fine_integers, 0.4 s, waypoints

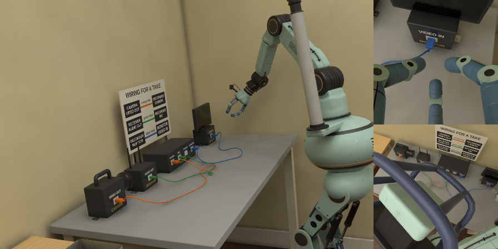R 584 -14 174, 60 42 -68, 23 -90 -36, 27, tips 0 -23 146, 18 10 147, -18 10 147. Base. Camera -947 1654 587, 74 -64 -20, -67 -73 -12
58425,-1378,17353,-25408,-1259,-9304,2726,0,-2295,14610,1815,1043,14658,-1825,1040,14658,0,0,0

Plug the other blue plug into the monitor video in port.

55133,-1838,21133,-25374,-1260,-9198,2772,0,-2222,14560,1831,1040,14654,-1795,1110,14651,-6,8,2
